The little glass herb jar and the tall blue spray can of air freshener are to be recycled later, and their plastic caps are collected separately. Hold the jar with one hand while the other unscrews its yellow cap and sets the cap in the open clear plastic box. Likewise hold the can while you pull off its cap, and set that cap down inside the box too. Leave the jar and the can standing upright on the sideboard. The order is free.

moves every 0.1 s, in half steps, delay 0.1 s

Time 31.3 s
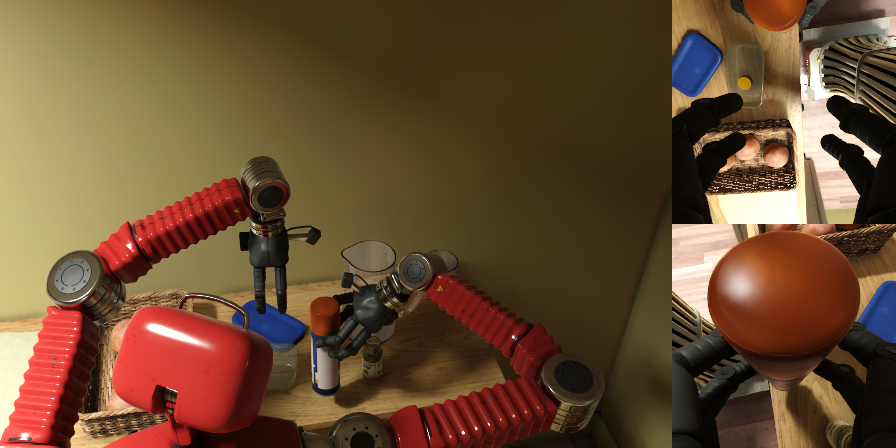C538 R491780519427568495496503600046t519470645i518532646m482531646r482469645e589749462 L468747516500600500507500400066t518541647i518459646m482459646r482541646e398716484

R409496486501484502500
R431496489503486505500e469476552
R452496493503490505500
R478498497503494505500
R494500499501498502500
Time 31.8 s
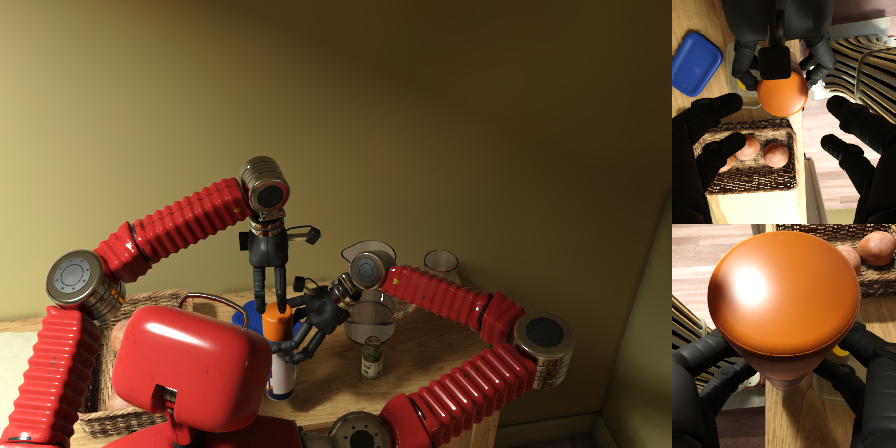C538 R470780516426566487483501599046t519470645i518532646m482531646r482469645e582742477 L468747516500600500507500400066t518541647i518459646m482459646r482541646e398715484

R502500500
Rt499532487
hold
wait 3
R501494496
hold
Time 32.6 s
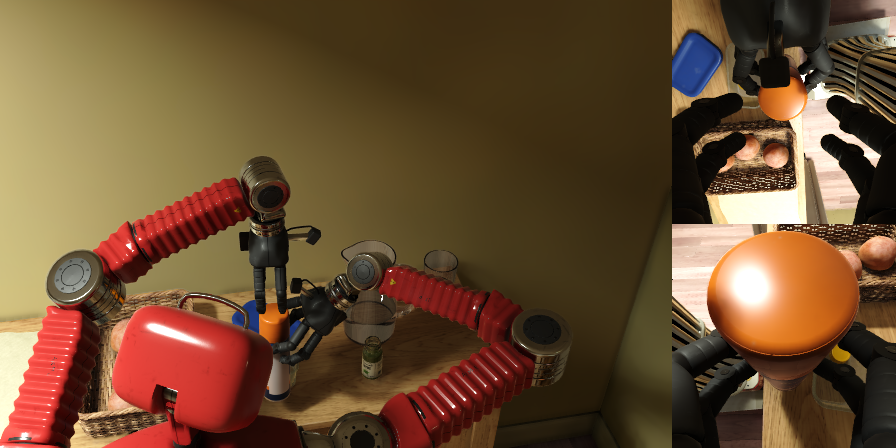C538 R469781516426565487482500598046t518470645i518532646m482531646r482469645e581743478 L468747516500600500507500400066t518541647i518459646m482459646r482541646e398716484

hold
hold
L500516498500492500500t500496500i500504500m500504500r500496500e496498501
L500536498500486500500t500495500i500507500m500507500r500493500e487498501
L500548498500486500500t500482497i500525495m500525495r500475495e484496500
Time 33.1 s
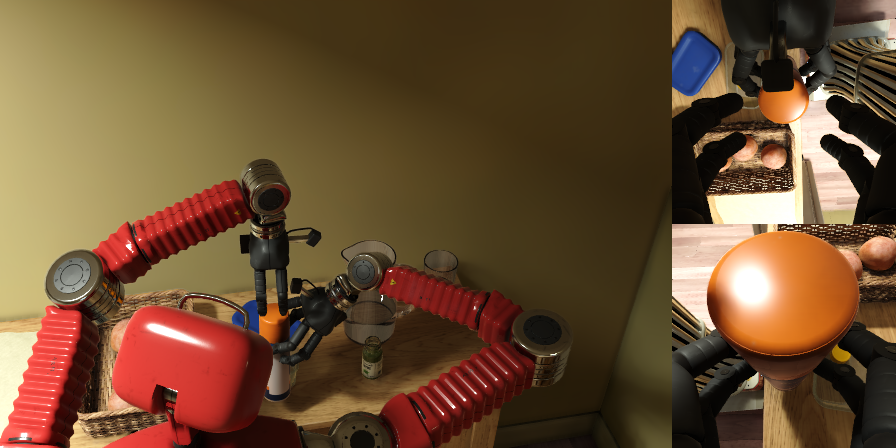C538 R469780516426565487482500598046t518470645i518532646m482531646r482469645e581743478 L469750516500600500511500401063t518539647i518461646m482460646r482540646e398715484

L500550500500486500500t500499500i500501500m500501500r500499500e484498500
L500546498m500496501e487504503
L500536498
L500524498
L499512498
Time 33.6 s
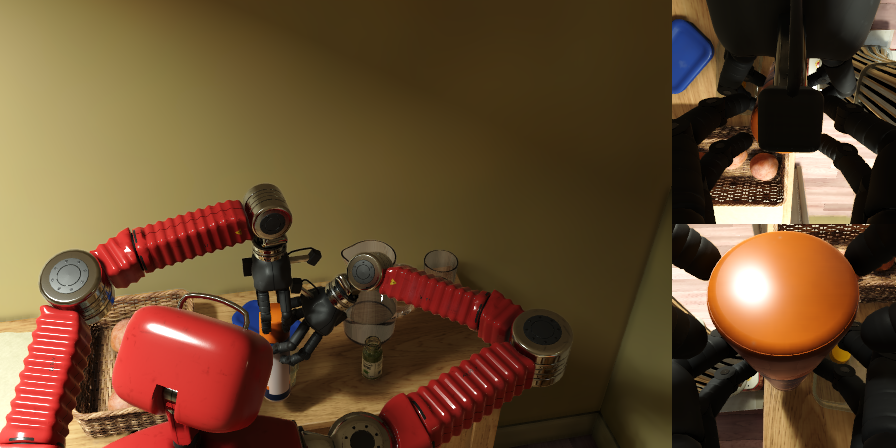C538 R469780516426565487482500598046t518470645i518532646m482531646r482469645e581743478 L469762516500600499518499402056t518537647i518464646m482464647r482536646e394716484

L500504498
L500500498
hold
Lt500498500i500502500m500502500r500498500
Lt500495500i500505500m500505500r500495500
Lt500491500i500509500m500509500r500491500
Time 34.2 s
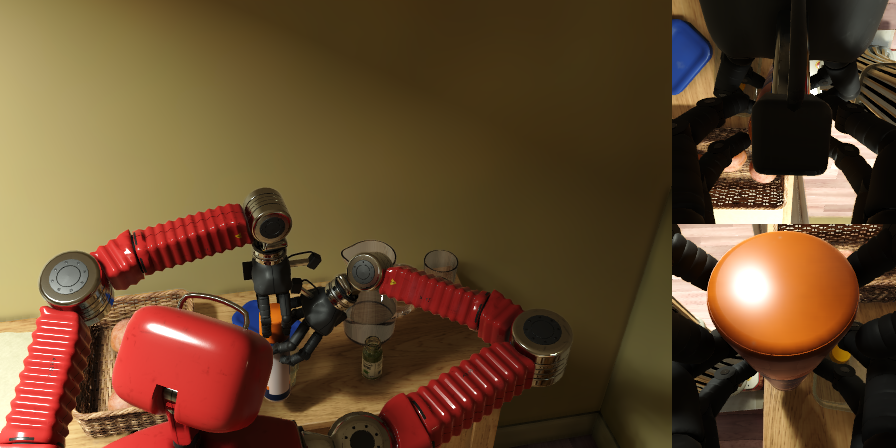C538 R469780516426565487482500598046t518470645i518532646m482531646r482469645e581743478 L469763516500600499518499402056t518536647i518464646m482464647r482536646e394717485

Lt500489500i500511500m500511500r500489500
Lt500495500i500504500m500504500r500496500
Lt500490497i500515496m500514496r500486496
Lt500476491i500534486m500534486r500467487
Lt500464483i500549473m500549473r500452474
Lt500465483i500549473m500548473
Li500548474m500547474
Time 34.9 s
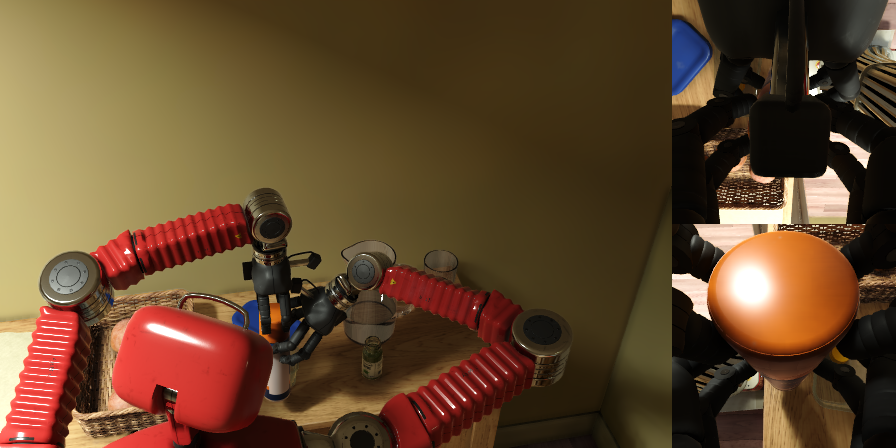C538 R469780516426565487482500598046t518470645i518532646m482531646r482469645e581743478 L469763516500600499518499402040t519528646i518472646m482473646r482527646e394717485

L500494498
L500490498
L500488498
L500484498
L500484498
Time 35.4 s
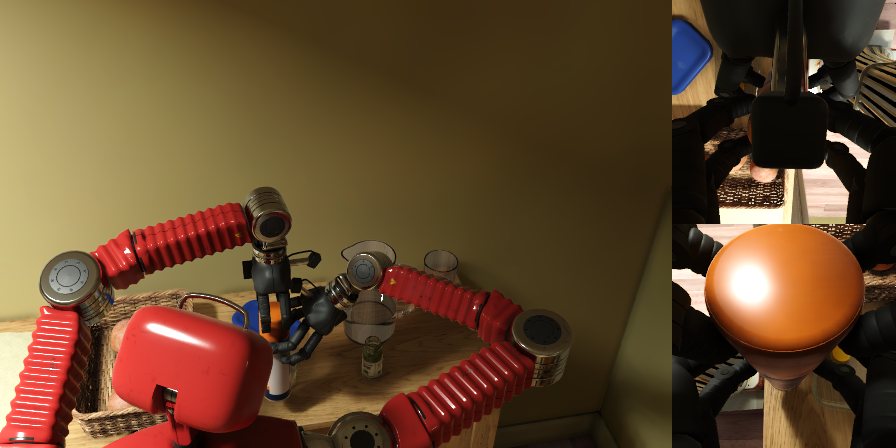C538 R469780516426565487482500598046t518470645i518532646m482531646r482469645e581743478 L468762516500600499518500402039t520527645i518472646m482473646r482527645e394717485

L500482498
L500480498
L501480496
L499480496
L500486498
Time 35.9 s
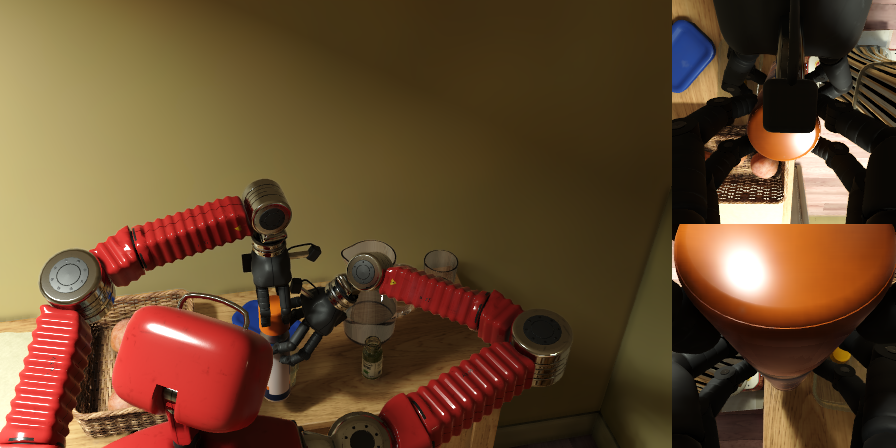C538 R469780516426565487482500598046t518470645i518532646m482531646r482469645e581743478 L469758516500600499518499402039t520527645i518472646m482473646r482527645e395715484

hold
hold
hold
L495488497
L490478498502498500500
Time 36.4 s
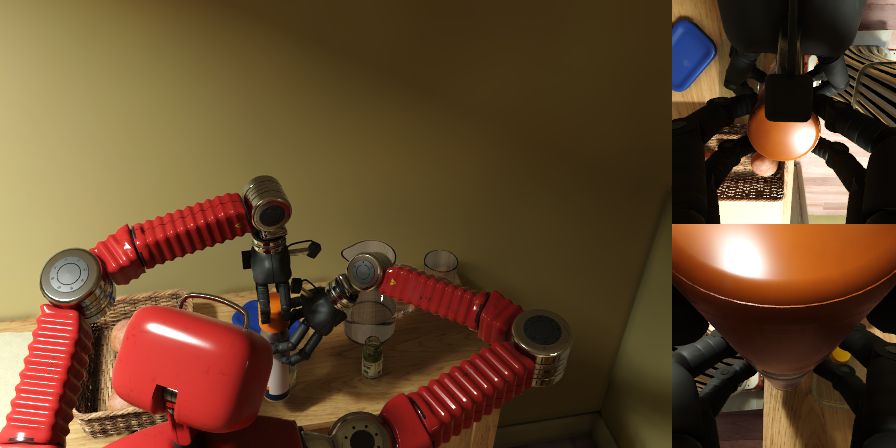C538 R469780516426565487482500598046t518470645i518532646m482531646r482469645e581743478 L469757516500600499518499402039t520527645i518472646m482473646r482527645e395714484

R509496498498504500500 L485468501501488496500
R519498498497508497500 L482466506499478494500
R539502501495510497500 L486482517500470492500
R555506503494512499500 L493504527498466491500
R577510506494512499500 L496524534496462491500
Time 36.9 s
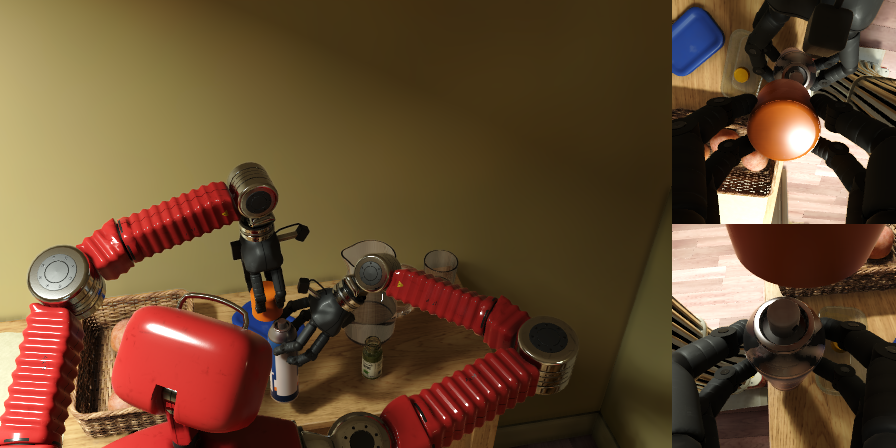C538 R475781516426566489488503599046t518470645i518532646m482531646r482469645e583744475 L465752519505600500534498406039t520527645i518472646m482473646r482527645e392712483

R589510507497512497500 L498534534496462491500t498467484i501548473m501547473r501455475
R597510509497512497500 L494542534494462490500i501548473m501547473r501455475
R600512512497512497500 L494546532494462490500i501548474m501547474r501455476
R601512514499512498500 L492550531494462490500i501548474m501547474r501455476
R600510514499510498500 L493552529494464490500i501548474m501547474r501455476
